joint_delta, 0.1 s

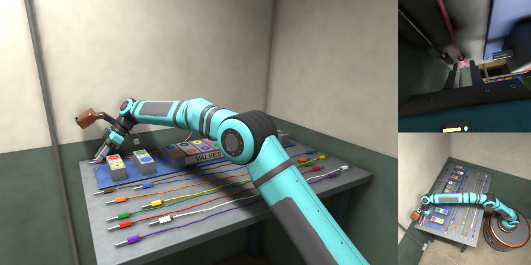R joints -14 41 57 41 71 -82, 1027 375 26, 6 65 -75, -100 9 0, 24. Base. Camera 11 512 452, 82 -48 -32, -50 -86 0

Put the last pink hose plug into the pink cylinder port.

R500501503501498499500 B500500500
